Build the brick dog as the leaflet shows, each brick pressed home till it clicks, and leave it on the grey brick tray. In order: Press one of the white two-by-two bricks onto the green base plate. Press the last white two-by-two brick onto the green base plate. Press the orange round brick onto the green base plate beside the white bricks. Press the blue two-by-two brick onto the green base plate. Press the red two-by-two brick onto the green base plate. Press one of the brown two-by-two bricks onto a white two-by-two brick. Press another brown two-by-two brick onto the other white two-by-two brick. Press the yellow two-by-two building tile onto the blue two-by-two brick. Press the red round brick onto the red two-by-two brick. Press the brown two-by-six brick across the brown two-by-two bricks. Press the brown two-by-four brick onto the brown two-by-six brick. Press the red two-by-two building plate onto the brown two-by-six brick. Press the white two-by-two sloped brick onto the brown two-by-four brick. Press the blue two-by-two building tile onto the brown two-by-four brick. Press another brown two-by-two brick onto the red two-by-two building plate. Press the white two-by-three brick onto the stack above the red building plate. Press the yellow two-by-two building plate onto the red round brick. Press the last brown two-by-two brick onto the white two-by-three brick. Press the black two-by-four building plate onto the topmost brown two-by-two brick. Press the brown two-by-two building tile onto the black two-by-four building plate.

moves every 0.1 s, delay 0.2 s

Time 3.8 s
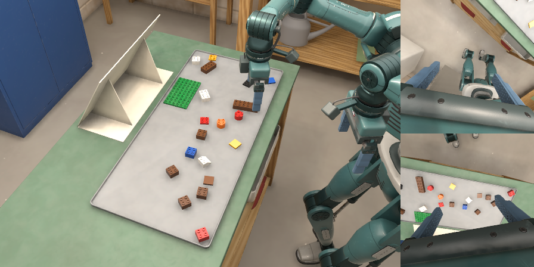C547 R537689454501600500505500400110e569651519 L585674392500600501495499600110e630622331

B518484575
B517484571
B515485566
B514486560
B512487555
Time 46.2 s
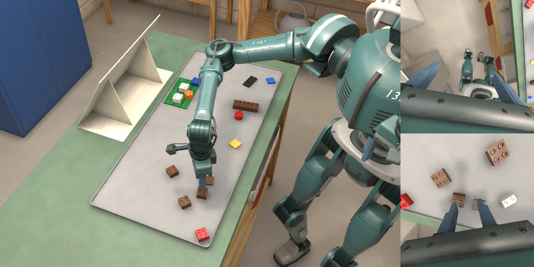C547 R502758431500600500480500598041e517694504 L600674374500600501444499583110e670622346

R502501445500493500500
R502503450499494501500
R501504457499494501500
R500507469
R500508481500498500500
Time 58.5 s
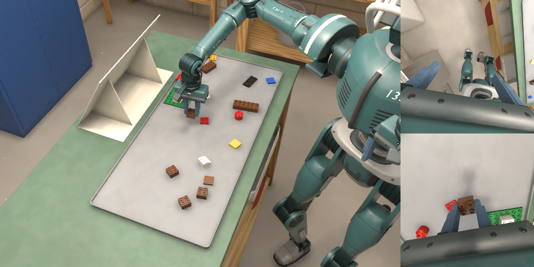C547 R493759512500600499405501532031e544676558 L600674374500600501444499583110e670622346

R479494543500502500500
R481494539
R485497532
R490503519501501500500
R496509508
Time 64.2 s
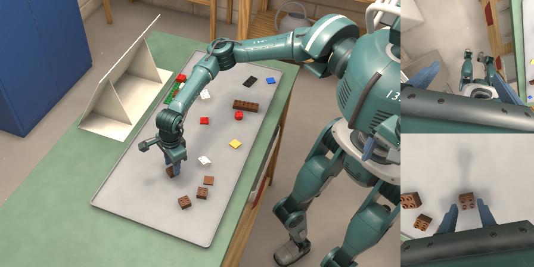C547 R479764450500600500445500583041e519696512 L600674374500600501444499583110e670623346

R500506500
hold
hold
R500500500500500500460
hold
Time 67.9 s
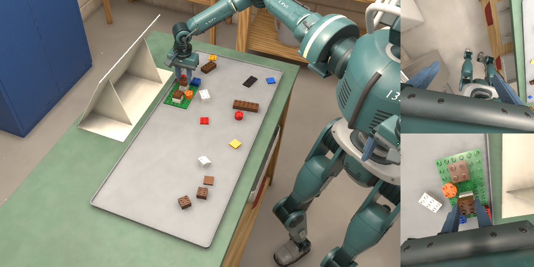C547 R486758552500600500406500535031e552670563 L600674374500600501444499583110e670623346

R500502500
R499504500
R499505500499500500500
R500504500
R500503500
R500503500
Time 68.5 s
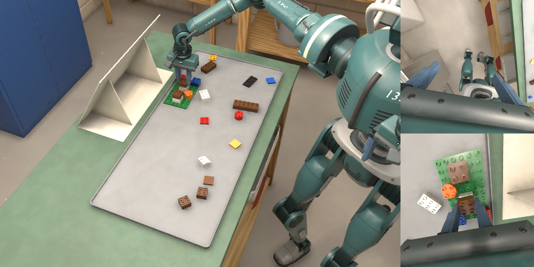C547 R486760552500600499406501535031e551670562 L600674374500600501444499583110e670623346

R500505500
R500507500
R500510500
R500512500
hold
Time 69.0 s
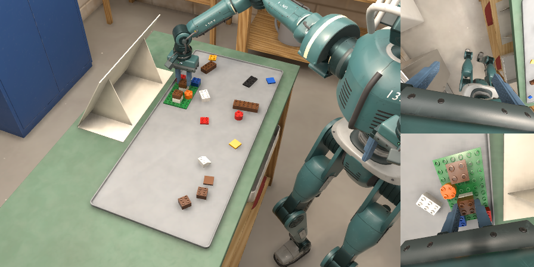C547 R486761552500600499407500535031e551671562 L601674374500600501444499583110e670622346

hold
hold
R500505500
R500501500500500500510
hold
R500500500
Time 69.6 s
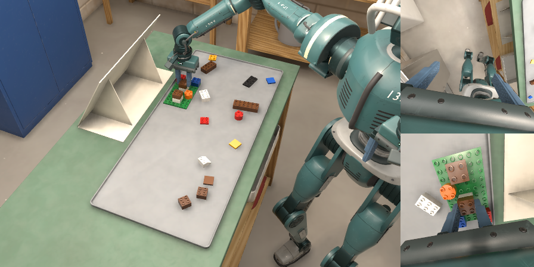C547 R486761552500600499407500536031e551671562 L601674374500600501444499583110e670623346

hold
R500497500
R500486499
R503476496e510494506
R513478481500503500500e513492507
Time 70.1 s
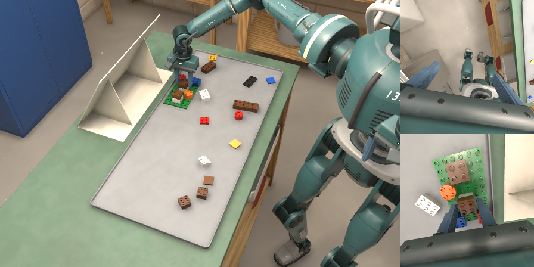C547 R486761552500600499407500536041e551671562 L600674374500600501444499583110e670623346

R523487464500506500500e515490507
R529496455501508500500e511492505
R531502453500508500500
R531505453500508499500
R530505453500508499500
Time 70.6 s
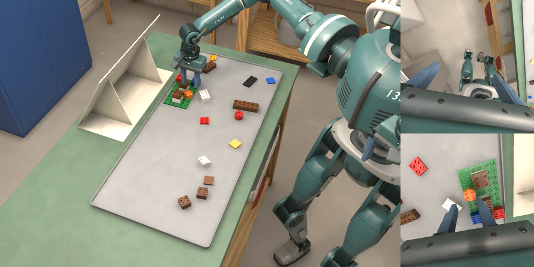C547 R494753539499600500409500542041e557666565 L600674374500600501444499583110e670622346

R530505452499508500500
R531505452499508500500
R531505453500508500500
R530505453500509500500
R530505453500509499500
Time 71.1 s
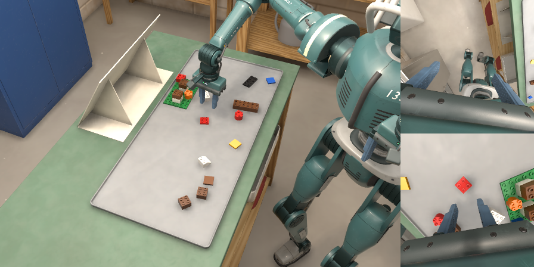C547 R511756514500600499416500555041e555667564 L600674374500600501444499583110e670622346

R530506453499508499500
R528507457499507500500
R524507463500507500500
R517509473500505500500
R511510483500503500500
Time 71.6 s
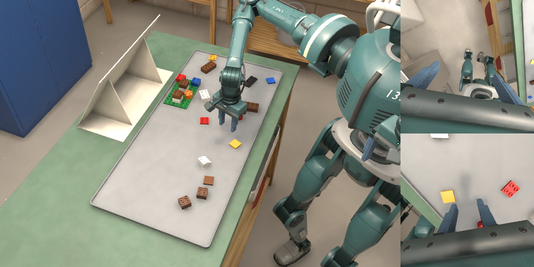C547 R527759489500600500425500566041e544677557 L600674374500600501444499583110e670622346

R505506493
hold
R500500500
hold
R500501500
R501506501500501500500
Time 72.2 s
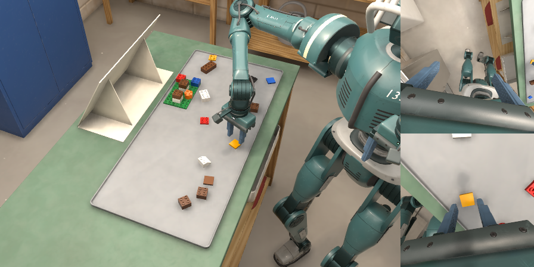C547 R532762481500600500429500570041e539683552 L600674374500600501444499583110e670622346

R501512502
R501514501
R500514500
R500511500
R500507500
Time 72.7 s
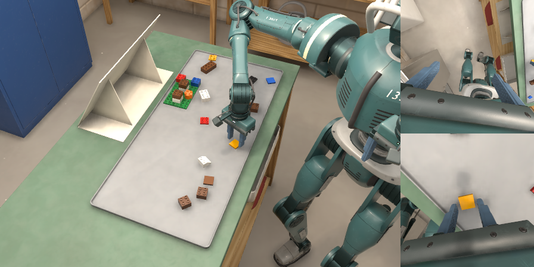C547 R533767482500600500429500571041e538685552 L600674374500600501444499583110e670622346

R500503500
R500501500
hold
R500500500500501500460
hold
hold
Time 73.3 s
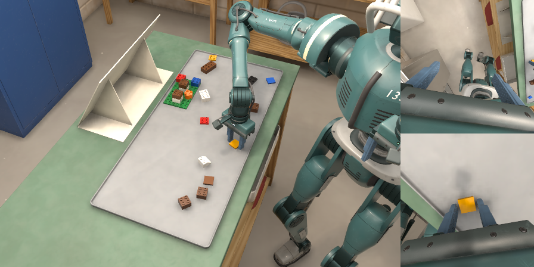C547 R533770482500600500430500571041e538686551 L600674374500600501444499583110e670622346

hold
hold
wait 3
R498494505500499500500
R495488512500498500500
R489488525500496500500
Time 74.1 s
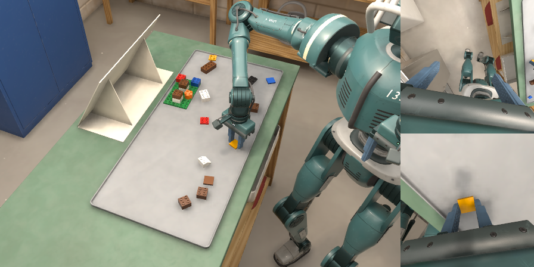C547 R533770482500600500430500571031e538686551 L600674374500600501444499583110e670622346

R484491537500494499500
R480492545500493499500
R479492547500493500500e527473520
R480493547500493500500
R480493546500492500500
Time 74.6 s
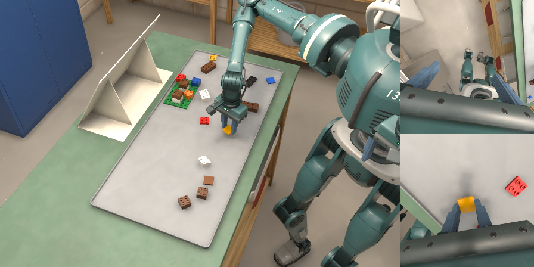C547 R526764497500600500424500565031e547674560 L600674374500600501444499583110e670622346

R480493547501492500500
R480492546501493500500
R479492546500493500500
R479493547500492500500
R480493547500492500500e511496504
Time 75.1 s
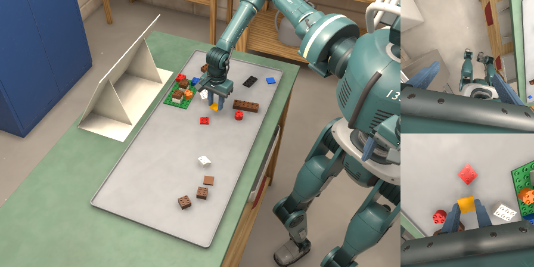C547 R515760522500600500416500555031e559663566 L600674374500600501444499583110e670622346

R480493547501492500500
R480493545501493500500
R480495545500493500500
R482500540500493500500
R486505532500494500500
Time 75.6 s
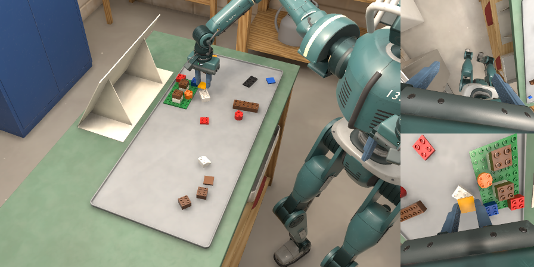C547 R504756547501600500410501543031e563661567 L600674374500600501444499583110e670622346

R492510519
R497512507
R499509501
hold
hold
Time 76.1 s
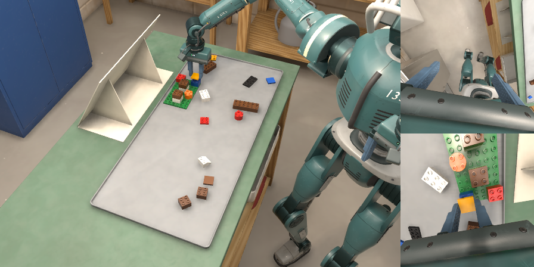C547 R497759561501600499407501536031e560664567 L600674374500600501444499583110e670622346

hold
R500502500
R500505500500500501500
R500505500
R500503500
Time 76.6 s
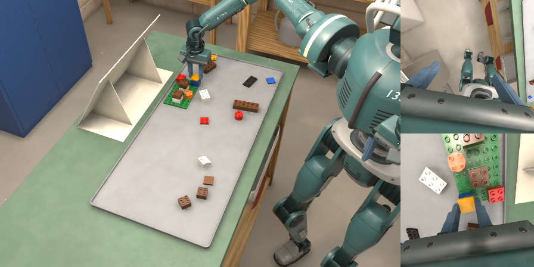C547 R497760561500600500407500536031e560664566 L600674374500600501444499583110e670622346

R500503500
R500503500
R500505500
R500508500
R500510500
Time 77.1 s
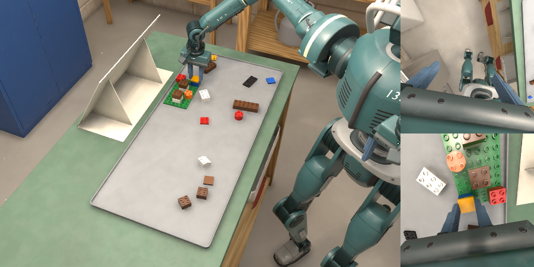C547 R497762561500600500407500536031e559665566 L601674374500600501444499583110e670622346

R500512500
hold
hold
hold
R500505500
R500501500500500499510
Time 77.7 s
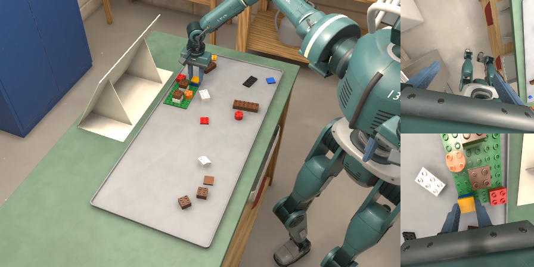C547 R497763561499600500407499536031e558665566 L601674374500600501444499583110e670622346

R500500500
hold
hold
R500497500
R500487499
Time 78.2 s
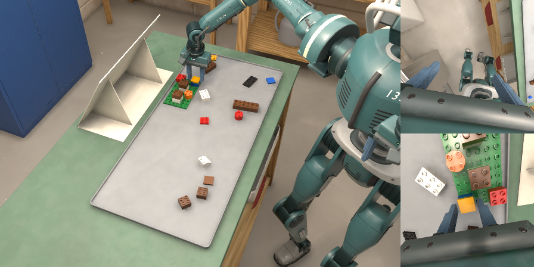C547 R497763561500600500407500536041e559665566 L600674374500600501444499583110e670622346

R503476496e514493505
R516478483500503501500
R529487467500507500500
R535497459500509500500
R536503457500509500500
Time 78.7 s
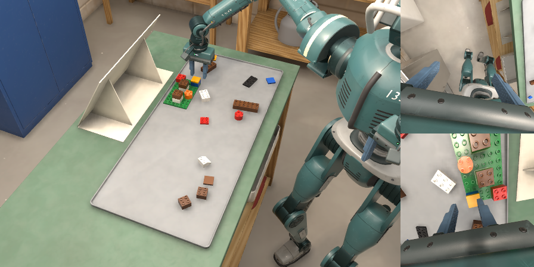C547 R502755556499600500408500539041e564662568 L600674374500600501444499583110e670622346

R537506456499509499500e508492501
R537506457499509499500e503497500
R536506457500509500500e500499500
R536506458500509500500e496502499
R534507461500509499500
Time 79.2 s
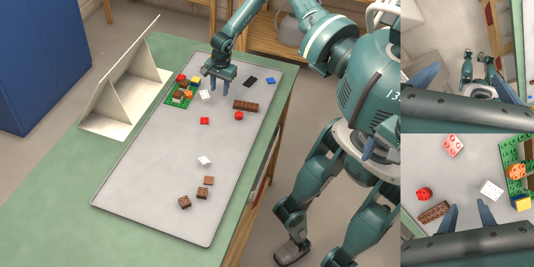C547 R522757533500600500415500553041e569656568 L600674374500600501444499583110e670622346

R529508467500508499500
R520510476499506500500
R513510484499504500500
R506506493
R502502498
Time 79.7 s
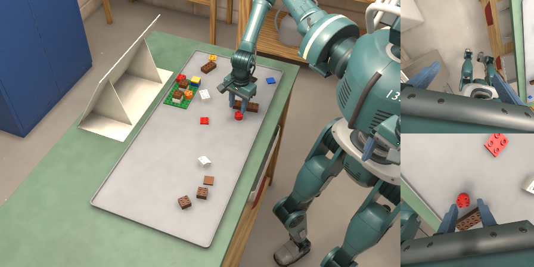C547 R536761516500600500423500564041e565658567 L600674374500600501444499583110e670622346

hold
hold
R500506501
R501511501500501500500
R501512501
R500510501500501500500
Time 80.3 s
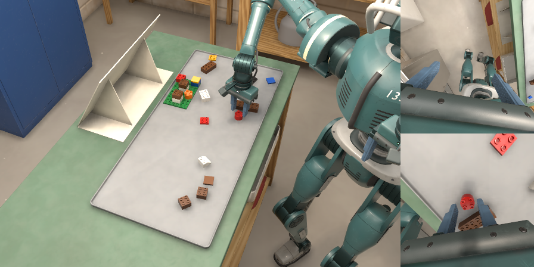C547 R538764515500600500424500565041e563660567 L600674374500600501444499583110e670622346

R501508500
R500506500
hold
R500501500
R500500500500500500460
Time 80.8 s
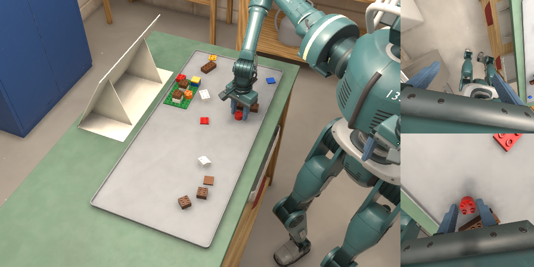C547 R538768515500600500425500566041e560663566 L600674374500600501444499583110e670622346

hold
R500500500
hold
hold
hold
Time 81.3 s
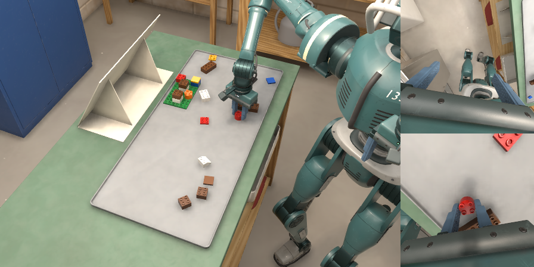C547 R538768515500600500425500566031e559663566 L600674374500600501444499583110e670622346

R499489501
R496479504500499500500
R485474515500496500500
R473476526500494500500e521486505
R464482533500494500500
R461488536500493500500
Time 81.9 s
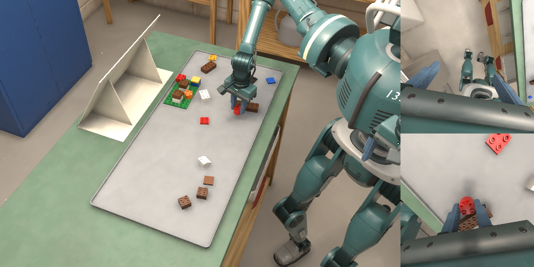C547 R535761518500600500423500564031e565658567 L601674374500600501444499583110e670622346

R461492537501493500500
R461493537501493500500
R460493537500493500500
R460493537500493500500e492512500
R460493537500492501500
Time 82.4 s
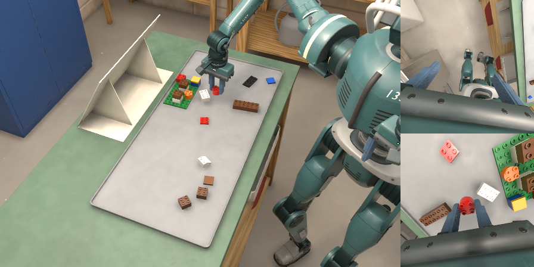C547 R515754536500600500416500554031e567656568 L600674374500600501444499583110e670622346

R460493538501492501500
R461495538501493500500
R462499535500493500500
R467508531500494500500
R475516524501495501500
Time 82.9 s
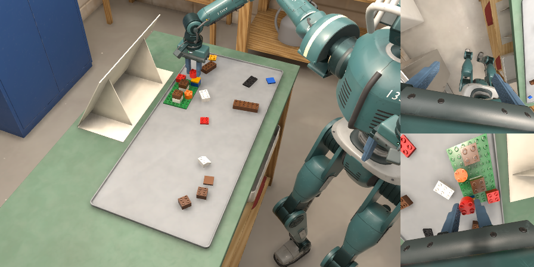C547 R493750556501600499409501542031e560663566 L600674374500600501444499583110e670622346

R486519513
R495517504
R500510501
hold
hold
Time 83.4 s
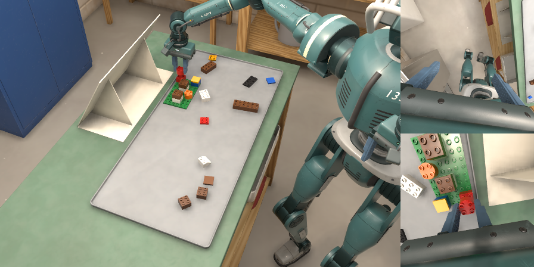C547 R482757566500600500407500536030e550671562 L600674374500600501444499583110e670622346

hold
R500503500
R500505500499500500500
R500505500
R500504500
R500504500
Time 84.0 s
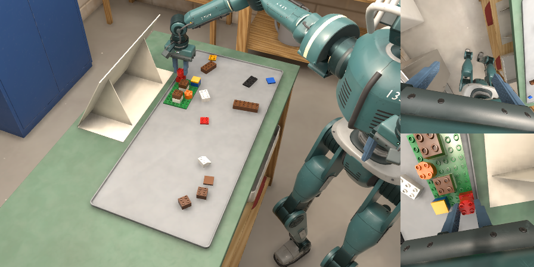C547 R482759566500600499407500536030e550672562 L600674374500600501444499583110e670622346

R500504500
R500505500
R500506500
R500509500
R500511500
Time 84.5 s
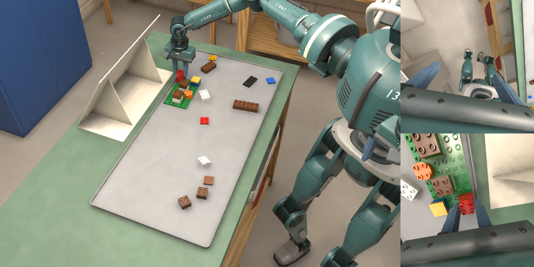C547 R482761566500600499407500536030e549673561 L601674374500600501444499583110e670622346

R500510500
hold
hold
R500505500
R500501500500500499511
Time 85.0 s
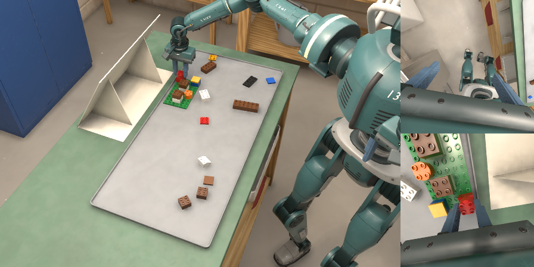C547 R482762566499600499407500536030e549673561 L601674374500600501444499583110e670622346

hold
hold
hold
R500497500
R500487500
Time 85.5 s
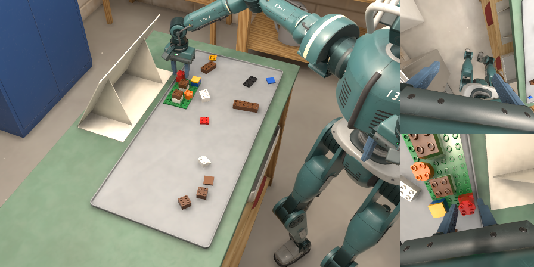C547 R482762566500600499407501536041e549673561 L600674374500600501444499583110e670622346

R502476499500501500500
R512478493500506500500
R523486486500513500500
R527494483500517500500e522484510
R528499482500518500500e522488509
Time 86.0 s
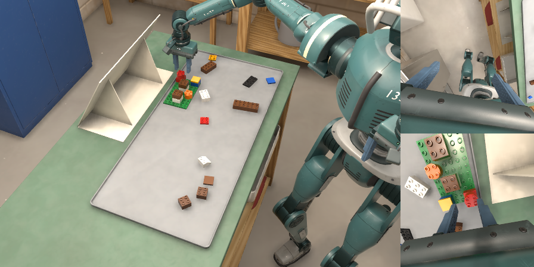C547 R486754564500600499409501542041e553669563 L600674374500600501444499583110e670622346

R528502482500519500500e518486506
R528503482500519500500e515485504
R528503483500519500500e514487503
R528503482499519499500
R529504483499519499500
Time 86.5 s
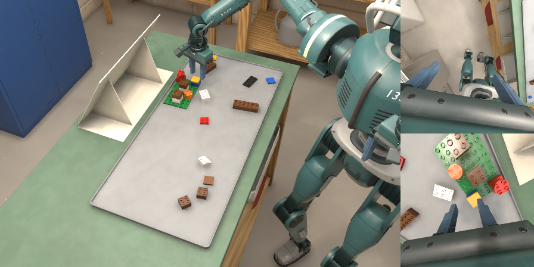C547 R501754555499600500428500570041e563661567 L600674374500600501444499583110e670622346

R528504483500519500500
R528503482500519500500
R528503482500519500500
R528504483500519500500
R528504483499519499500
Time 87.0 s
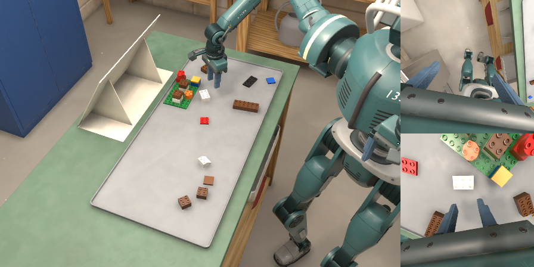C547 R516756545499600500457500590041e570654568 L600674374500600501444499583110e670622346

R528503483499519499500e509494501
R528503482500519500500
R527504482500519500500
R528505482500519499500
R528505483500519499500
